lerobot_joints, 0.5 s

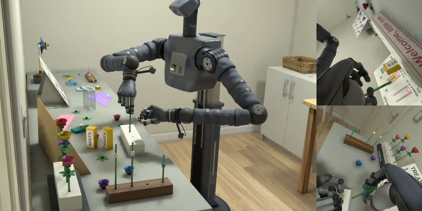R joints 79 6 -78 93 58 -71 37, 501 151 207, 0 0 -100, 66 76 0, 7, tips 14 34 124, 24 55 126, 6 56 125, -10 40 64, -21 39 57. L joints -11 54 -20 127 104 -9 -145, 462 157 150, 97 -19 -14, 19 98 -4, 6, tips 17 -31 106, 19 -59 108, 7 -45 66, -10 -42 58, -22 -41 53. Torso joints 706. Base. Camera 1362 1549 732, -56 -77 -29, -81 58 2
{"right_j1.pos": 78.8, "right_j2.pos": 6.0, "right_j3.pos": -78.1, "right_j4.pos": 92.8, "right_j5.pos": 57.5, "right_j6.pos": -70.9, "right_j7.pos": 37.1, "right_grip.pos": 8, "right_thumb_x.pos": 14.2, "right_thumb_y.pos": 33.5, "right_thumb_z.pos": 124.3, "right_index_x.pos": 23.8, "right_index_y.pos": 55.2, "right_index_z.pos": 125.6, "right_middle_x.pos": 5.9, "right_middle_y.pos": 56.5, "right_middle_z.pos": 124.8, "right_ring_x.pos": -9.8, "right_ring_y.pos": 40.0, "right_ring_z.pos": 63.5, "right_little_x.pos": -21.0, "right_little_y.pos": 39.1, "right_little_z.pos": 57.2, "left_j1.pos": -10.8, "left_j2.pos": 54.1, "left_j3.pos": -20.3, "left_j4.pos": 127.1, "left_j5.pos": 104.0, "left_j6.pos": -9.0, "left_j7.pos": -144.5, "left_grip.pos": 6, "left_thumb_x.pos": 17.3, "left_thumb_y.pos": -31.1, "left_thumb_z.pos": 106.3, "left_index_x.pos": 18.6, "left_index_y.pos": -59.4, "left_index_z.pos": 108.2, "left_middle_x.pos": 6.6, "left_middle_y.pos": -44.6, "left_middle_z.pos": 65.6, "left_ring_x.pos": -10.5, "left_ring_y.pos": -41.9, "left_ring_z.pos": 57.9, "left_little_x.pos": -22.1, "left_little_y.pos": -40.8, "left_little_z.pos": 52.9, "t1.pos": 706.2, "forward.pos": 0.0, "left.pos": 0.0, "turn_left.pos": 0.0}

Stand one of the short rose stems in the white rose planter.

{"right_j1.pos": 78.8, "right_j2.pos": 6.1, "right_j3.pos": -78.1, "right_j4.pos": 93.0, "right_j5.pos": 57.4, "right_j6.pos": -70.9, "right_j7.pos": 37.2, "right_grip.pos": 0, "right_thumb_x.pos": 15.6, "right_thumb_y.pos": 36.9, "right_thumb_z.pos": 123.7, "right_index_x.pos": 23.2, "right_index_y.pos": 52.5, "right_index_z.pos": 124.8, "right_middle_x.pos": 5.9, "right_middle_y.pos": 55.3, "right_middle_z.pos": 124.8, "right_ring_x.pos": -9.9, "right_ring_y.pos": 40.2, "right_ring_z.pos": 64.0, "right_little_x.pos": -21.1, "right_little_y.pos": 39.0, "right_little_z.pos": 57.5, "left_j1.pos": -15.3, "left_j2.pos": 73.1, "left_j3.pos": -16.6, "left_j4.pos": 133.2, "left_j5.pos": 111.7, "left_j6.pos": 5.0, "left_j7.pos": -129.8, "left_grip.pos": 31, "left_thumb_x.pos": 15.3, "left_thumb_y.pos": -16.1, "left_thumb_z.pos": 107.5, "left_index_x.pos": 15.9, "left_index_y.pos": -78.1, "left_index_z.pos": 107.3, "left_middle_x.pos": 6.6, "left_middle_y.pos": -43.7, "left_middle_z.pos": 73.7, "left_ring_x.pos": -10.4, "left_ring_y.pos": -40.3, "left_ring_z.pos": 64.8, "left_little_x.pos": -21.7, "left_little_y.pos": -40.4, "left_little_z.pos": 57.4, "t1.pos": 706.7, "forward.pos": 0.0, "left.pos": 0.0, "turn_left.pos": 0.0}
